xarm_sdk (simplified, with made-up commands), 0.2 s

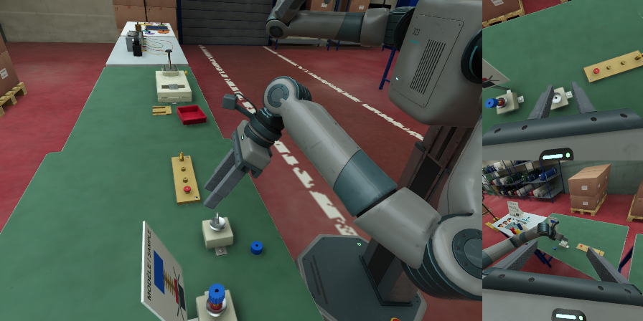R 467 -23 467, 47 71 -53, 66 -68 -33, 128. L 666 292 109, 53 5 -85, 9 -100 0, 46. Camera 631 749 496, -5 -84 -54, -100 1 6
right.set_servo_cartesian([466.7, -23.3, 466.5, -148.3, -51.7, 18.2])
right.set_gripper_position(850)
left.set_servo_cartesian([666.1, 291.6, 108.9, -179.8, -32.1, 4.9])
left.set_gripper_position(307)

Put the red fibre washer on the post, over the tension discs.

right.set_servo_cartesian([467.4, -24.0, 466.2, -148.2, -51.7, 18.2])
left.set_servo_cartesian([705.6, 228.3, 109.6, -179.8, -32.1, 0.4])
